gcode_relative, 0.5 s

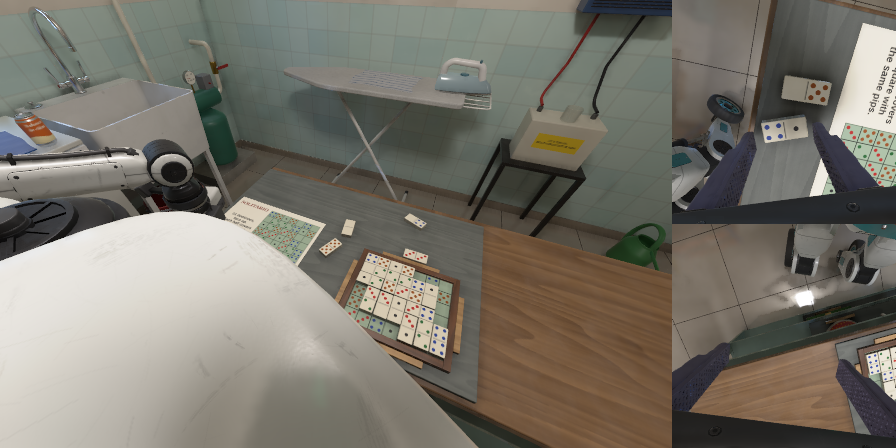R 322 -188 271, 0 0 -100, 0 100 0, 128. L 149 497 58, 0 -1 -100, 70 71 0, 68. Base. Head 49 46. Camera 123 60 535, 46 52 -72, 75 -66 0

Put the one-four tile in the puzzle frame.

T2 G91 G1 X0.5 Y1.0 Z-17.1 A-0.1 B-0.1 C0.5 S68.4
